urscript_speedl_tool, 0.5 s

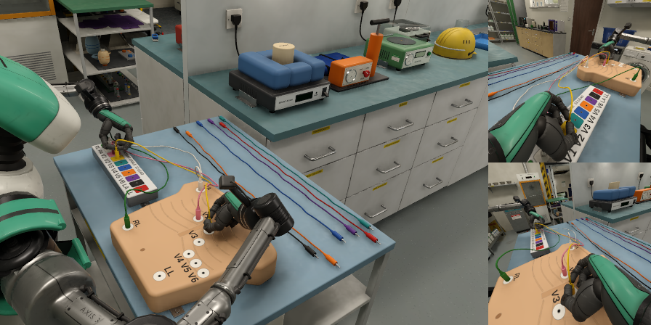R -57 603 689, -68 73 7, 9 -1 100, 0, tips 20 38 106, 19 56 103, 6 43 70, -10 40 62, -21 39 56. L -347 626 1014, 2 74 -67, -100 2 0, 0, tips 19 -37 104, 19 -57 105, 6 -44 70, -9 -40 62, -21 -39 56. Base. Camera 1523, 3 53 84, 100 -5 0

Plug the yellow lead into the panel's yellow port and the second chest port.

speedl(in_tool([0.030, -0.001, -0.053, 0.00, -0.08, 0.04]), a=5) # right
rq_move(251) # right
set_thumb([-0.001, -0.038, 0.018]) # right
set_index([-0.004, 0.028, 0.008]) # right
set_middle([0.000, 0.000, 0.004]) # right
set_ring([0.000, 0.000, 0.005]) # right
set_little([-0.001, 0.000, 0.003]) # right
speedl(in_tool([0.031, 0.000, -0.055, 0.01, -0.09, -0.01]), a=5) # left
rq_move(253) # left
set_thumb([-0.001, 0.036, 0.016]) # left
set_index([-0.005, -0.034, 0.016]) # left
set_middle([0.000, 0.000, 0.004]) # left
set_ring([0.000, 0.000, 0.005]) # left
set_little([-0.001, 0.000, 0.004]) # left
set_base([0.000, 0.000, -0.002])
